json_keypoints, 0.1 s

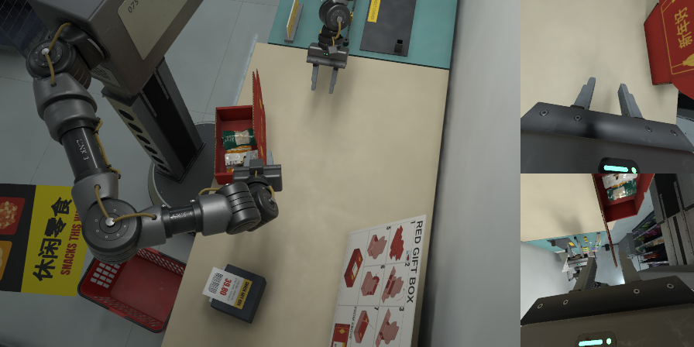R 461 -156 268, -42 74 -53, -87 -49 0, 40. L 486 172 143, 13 -57 -81, -98 -21 0, 42. Base. Camera 776 -540 1288, -26 31 -91, 88 47 -9
{"right": {"points": [511.6, -244.8, 331.4, 487.7, -141.0, 268.4, 435.0, -170.7, 268.4]}, "left": {"points": [470.4, 240.4, 241.2, 455.5, 165.9, 143.3, 515.9, 179.0, 143.6]}, "base": [0.0, 0.0, 0.000]}

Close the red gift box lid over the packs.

{"right": {"points": [505.7, -246.1, 324.5, 481.1, -141.0, 263.9, 428.4, -170.7, 264.0]}, "left": {"points": [501.4, 267.7, 262.2, 489.7, 189.3, 167.0, 549.6, 204.6, 167.1]}}
